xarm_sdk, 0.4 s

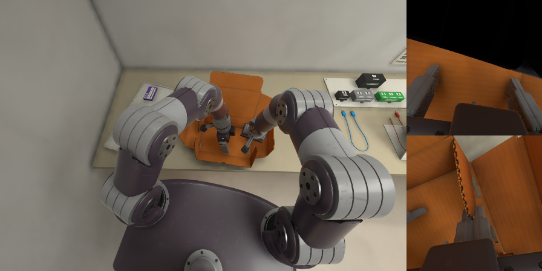R 455 -106 46, 27 1 -96, -13 -99 -5, 4. L 432 -12 18, 0 -26 -97, -100 1 0, 93. Base. Camera 3 14 824, 47 10 -88, 22 -98 0
right.set_servo_cartesian([454.5, -105.6, 46.2, -177.2, -15.4, -8.4])
right.set_gripper_position(36)
left.set_servo_cartesian([431.9, -11.5, 17.9, 179.9, -14.9, -90.3])
left.set_gripper_position(841)
base.move(0.0, 0.0, 0.0)

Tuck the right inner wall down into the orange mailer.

right.set_servo_cartesian([451.9, -104.6, 42.5, -176.3, -15.0, -9.7])
right.set_gripper_position(40)
left.set_servo_cartesian([431.3, -11.4, 11.5, 179.6, -15.0, -89.7])
left.set_gripper_position(850)
base.move(0.1, 0.0, 0.0)
